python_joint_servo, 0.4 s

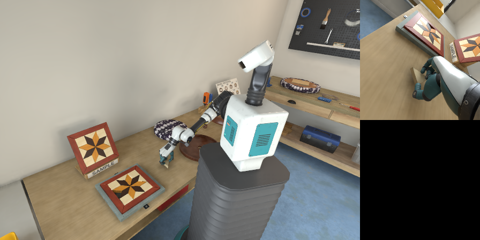R joints -44 55 121 37 -29 3, 262 -344 21, 0 0 -100, 90 44 0, 19, tips 17 22 107, 17 69 108, 7 44 68, -10 40 61, -21 40 55. Torso joints 383. Base. Camera 484 598 884, -26 -84 -48, -96 26 7
arm.servo_j([-0.775, 0.954, 2.109, 0.643, -0.510, 0.044])
arm.gripper.move(0.019)
arm.move_thumb(0.017, 0.022, 0.107)
arm.move_index(0.017, 0.069, 0.108)
arm.move_middle(0.007, 0.044, 0.068)
arm.move_ring(-0.010, 0.040, 0.061)
arm.move_little(-0.021, 0.040, 0.055)
torso.move(0.383)
base.move(0.000, 0.000, 0.000)

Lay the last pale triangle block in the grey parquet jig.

arm.servo_j([-0.609, 0.879, 2.184, 0.674, -0.742, 0.016])
arm.gripper.move(0.004)
arm.move_thumb(0.017, 0.027, 0.105)
arm.move_index(0.018, 0.061, 0.105)
arm.move_middle(0.007, 0.044, 0.065)
arm.move_ring(-0.010, 0.041, 0.058)
arm.move_little(-0.021, 0.040, 0.052)
